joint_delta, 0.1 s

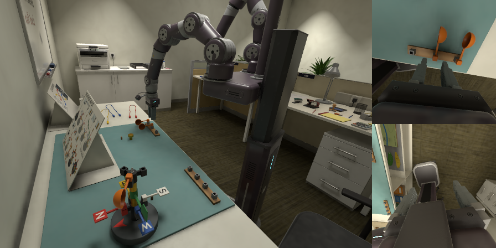R joints -4 -1 25 130 0 26 4, 306 -173 342, 0 0 -100, 0 -100 0, 94. L joints 1 53 39 65 -1 24 -111, 478 196 100, -3 1 -100, 94 -35 -3, 37. Torso joints 840. Base. Camera -360 903 528, 58 -72 -39, -76 -65 6

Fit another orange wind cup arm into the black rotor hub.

R501500500500501500498500 L500515499490510492491500 B500500500
